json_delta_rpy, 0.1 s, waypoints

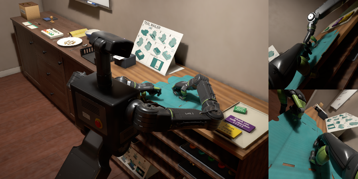R 545 -38 2, 6 21 -98, 19 96 22, 8, tips 17 31 105, 18 65 108, 6 43 75, -9 40 66, -21 39 60. L 418 35 18, 42 -33 -85, -66 53 -53, 29, tips 16 -16 108, 16 -76 107, 6 -43 74, -10 -40 66, -22 -39 60. Base. Camera -675 -811 878, 64 59 -50, 68 -74 -1

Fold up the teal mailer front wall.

{"right": {"position": {"x": -2.5, "y": 0.8, "z": -21.9}, "rotation": {"roll": 1.0, "pitch": 0.7, "yaw": 0.4}, "grip": 0.12, "thumb": {"thumb_x": 2.0, "thumb_y": -4.0, "thumb_z": 2.9}, "index": {"index_x": 0.0, "index_y": -0.1, "index_z": 0.0}, "middle": {"middle_x": 0.0, "middle_y": 0.0, "middle_z": 0.3}, "little": {"little_x": -0.1, "little_y": 0.0, "little_z": -0.1}}, "left": {"position": {"x": 32.0, "y": 4.2, "z": 30.2}, "rotation": {"roll": 3.1, "pitch": 3.5, "yaw": 8.9}, "grip": 0.28, "thumb": {"thumb_x": -0.3, "thumb_y": -1.6, "thumb_z": -1.7}, "index": {"index_x": -0.2, "index_y": -0.1, "index_z": 0.0}, "middle": {"middle_x": 0.0, "middle_y": 0.6, "middle_z": -0.8}, "little": {"little_x": 0.3, "little_y": -0.1, "little_z": -0.8}}, "base": {"forward": 0.1, "left": 0.2, "turn_left": 0.0}}
